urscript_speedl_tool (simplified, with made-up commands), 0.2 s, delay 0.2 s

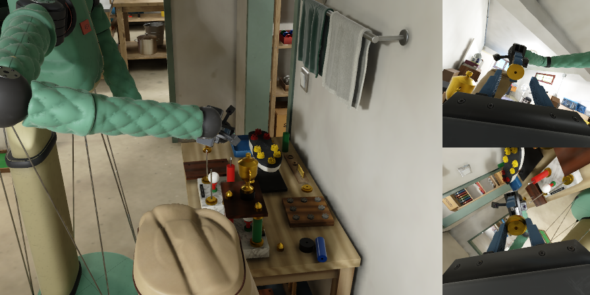R -27 597 1263, 8 49 87, -29 84 -45, 40. L -21 620 1315, -8 -48 -88, -95 -23 21, 60. Base. Camera 980, 0 46 89, 100 0 0

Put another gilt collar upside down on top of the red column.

right: speedl(in_tool([0.000, 0.000, 0.000, 0.00, 0.00, 0.00]), a=5)
right: rq_move(186)
left: speedl(in_tool([0.000, 0.000, 0.000, 0.00, 0.00, 0.00]), a=5)
left: rq_move(117)
set_base([0.000, 0.000, 0.00])
